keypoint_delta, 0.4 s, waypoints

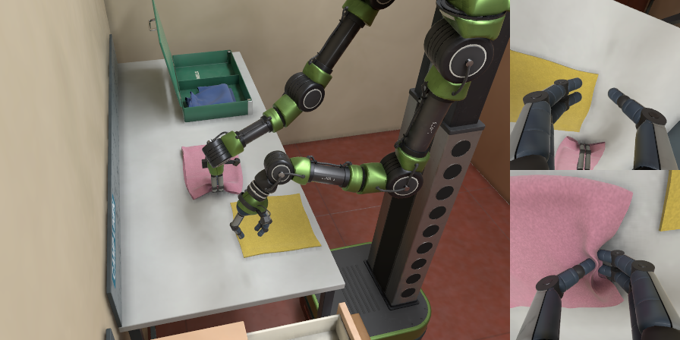R -131 1135 1252, -1 100 7, 19 8 -98, 1, tips 0 -8 141, 12 11 144, -12 10 144. L -6 1025 930, -5 100 -2, -92 -5 -40, 37, tips 0 28 146, 12 -27 147, -12 -27 147. Base. Camera 1953, 0 65 76, 100 -1 0

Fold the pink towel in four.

R501492506501501489499499498t500522487i500480490m500480491 L500500500503501502495500499t500500500i500500500m500500500 B500500500
